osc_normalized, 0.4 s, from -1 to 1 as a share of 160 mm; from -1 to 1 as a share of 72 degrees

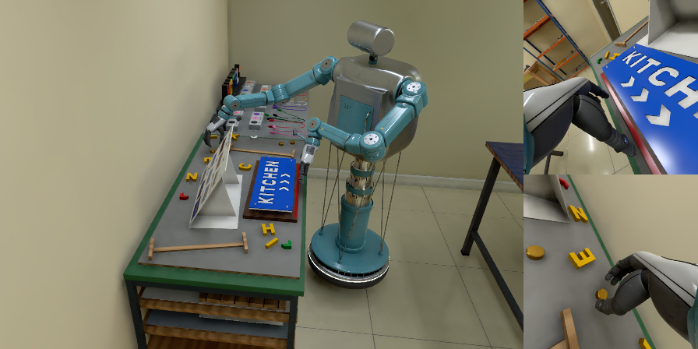R 589 -492 888, 0 1 -100, 98 -18 0, 43, tips 15 18 124, 23 75 126, 6 75 125. L 467 26 907, 14 -13 -98, -69 -72 0, 72, tips 16 12 123, 16 -106 124, 7 -43 74. Base. Camera 1573 1155 1820, -53 -68 -50, -79 61 2

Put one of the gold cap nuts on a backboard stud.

[0.035, -0.067, -0.014, -0.004, 0.002, -0.040, 0.11, 0.000, 0.000, 0.000, 0.000, 0.000, 0.000, 0.000, 0.000, 0.000, 0.000, 0.000, 0.000, 0.000, 0.000, 0.000, -0.49, 0.000, 0.000, 0.000, 0.000, 0.000, 0.000, 0.000, 0.000, 0.000, 0.000, 0.000, 0.000]
